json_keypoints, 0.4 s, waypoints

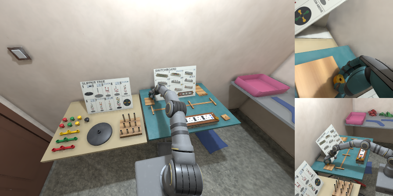R 701 -16 25, 0 0 -100, 94 33 0, 18, tips 13 24 104, 20 56 105, 6 54 105. Base. Head -10 44. Camera 21 144 695, 71 -12 -69, -17 -98 0
{"arm": {"points": [701.1, -15.5, 144.8, 683.0, -21.9, 24.9, 719.0, -9.2, 24.8], "thumb": [12.9, 24.3, 104.4], "index": [19.6, 55.8, 105.4], "middle": [5.6, 54.4, 105.1]}, "base": [0.0, 0.0, 0.000], "head": [-0.173, 0.766]}

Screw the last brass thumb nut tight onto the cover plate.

{"arm": {"points": [695.3, -7.4, 189.1, 684.5, -11.0, 69.1, 705.9, -3.9, 69.0], "thumb": [13.0, 32.5, 102.3], "index": [19.6, 51.3, 104.0], "middle": [5.5, 50.2, 103.8]}, "base": [0.0, 0.2, 0.000]}
